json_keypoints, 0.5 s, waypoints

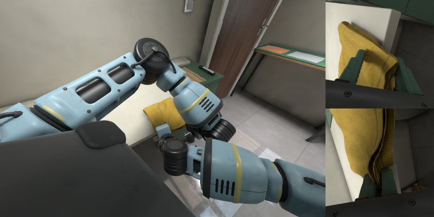R 411 253 16, 46 69 -55, -16 -55 -82, 8. L 533 205 13, 31 76 -58, -17 -55 -82, 50. Base. Head 42 45. Camera 203 54 438, 52 47 -71, 67 -74 0
{"right": {"points": [355.2, 169.5, 81.6, 413.1, 260.6, 27.1, 408.7, 245.3, 4.1]}, "left": {"points": [496.7, 114.2, 82.5, 527.4, 185.9, -15.2, 539.5, 224.6, 42.2]}, "base": [0.0, 0.0, 0.000], "head": [0.734, 0.786]}

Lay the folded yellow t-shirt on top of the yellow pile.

{"right": {"points": [355.4, 169.7, 81.3, 413.0, 259.8, 25.4, 409.0, 245.9, 4.7]}, "left": {"points": [496.7, 111.2, 85.6, 528.7, 187.7, -4.9, 537.7, 216.3, 37.3]}}
